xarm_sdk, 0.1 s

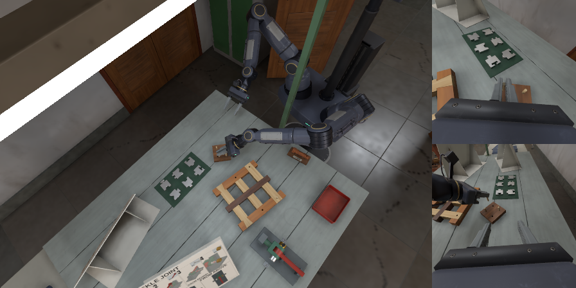R 506 -246 180, 79 22 -57, 26 -97 0, 60. L 697 -109 102, 68 -38 -63, -48 -88 0, 6. Base. Camera 954 365 1251, -21 -41 -89, -80 60 -8
right.set_servo_cartesian([506.0, -245.7, 180.3, -179.8, -55.3, 15.0])
right.set_gripper_position(462)
left.set_servo_cartesian([696.9, -108.8, 102.4, 179.8, -51.3, -28.4])
left.set_gripper_position(50)
base.move(0.0, 0.0, 0.0)

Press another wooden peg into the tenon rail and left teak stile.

right.set_servo_cartesian([506.0, -245.0, 180.4, -179.9, -55.2, 15.1])
left.set_servo_cartesian([696.9, -56.8, 110.6, 179.8, -51.2, -23.0])
left.set_gripper_position(0)
